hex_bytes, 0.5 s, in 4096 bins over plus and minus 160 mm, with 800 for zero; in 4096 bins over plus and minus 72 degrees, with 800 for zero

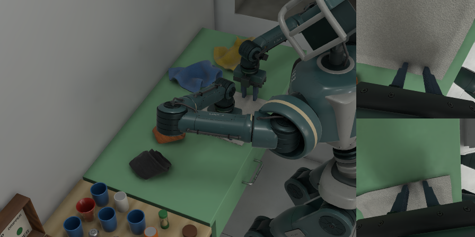R 153 1378 1564, 0 100 1, 87 0 -49, 33. L 51 1378 1369, 0 100 -1, 88 0 -48, 35. Base. Camera 2174, -6 68 73, 100 8 0

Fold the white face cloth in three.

7FA8038017F97FC7FFC6C7FA7F98017FE8007FFC0D800800800
